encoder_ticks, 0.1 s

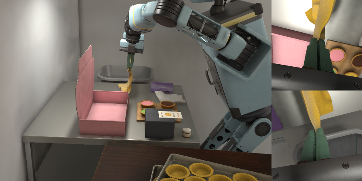R joints 126 43 -94 107 95 -88 -25, 493 -193 174, 9 1 -100, 100 -1 9, 2. L joints 143 13 -116 94 114 -69 -20, 495 25 176, 8 -2 -100, -100 2 -8, 2. Torso joints 433. Base. Camera 458 1451 580, 0 -94 -35, -100 -1 3
3479,2540,974,3271,3132,1043,1762,2,3670,2190,732,3113,3347,1261,1825,2,433,0,0,2048

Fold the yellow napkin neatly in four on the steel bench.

3496,2523,984,3230,3134,1032,1739,0,3682,2183,737,3070,3354,1245,1794,0,432,0,0,2048
